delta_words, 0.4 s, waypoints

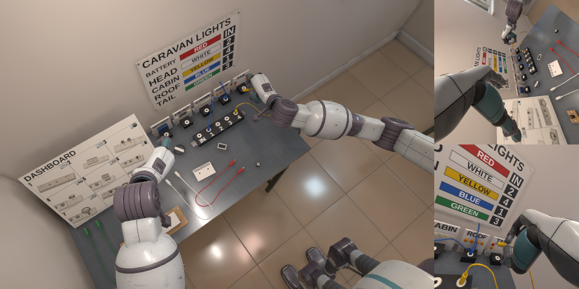R 143 974 688, -26 84 47, -20 -52 83, 0, tips 24 43 134, 28 68 136, 9 56 79. L -202 788 280, -49 82 31, -54 0 -84, 119, tips 21 14 152, 30 -130 154, 6 -130 154. Base. Camera 1911, 0 92 40, 100 0 0

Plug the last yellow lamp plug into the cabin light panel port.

R left 54 up 11 near 15 tipaway 10 ccw 19 tipright 14t502510495i502491495m500500501 L right 0t500500500m500500500
